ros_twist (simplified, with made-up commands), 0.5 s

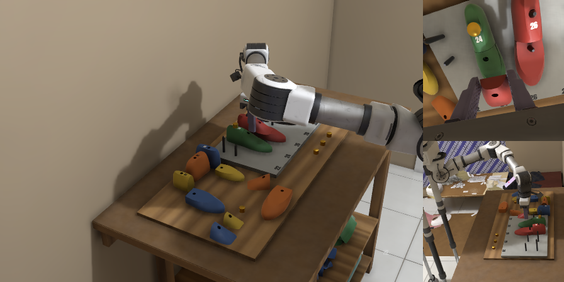R 748 -206 105, -1 1 -100, -11 -99 0, 39. Base. Camera 199 1065 928, 41 -74 -54, -89 -46 -4

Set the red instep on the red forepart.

twist: {linear: {x: 0.046, y: -0.124, z: -0.006}, angular: {x: -0.01, y: -0.01, z: 0.08}}
gripper: {position: 0.029}
cmd_vel: {linear: {x: 0.000, y: 0.000}, angular: {z: 0.000}}
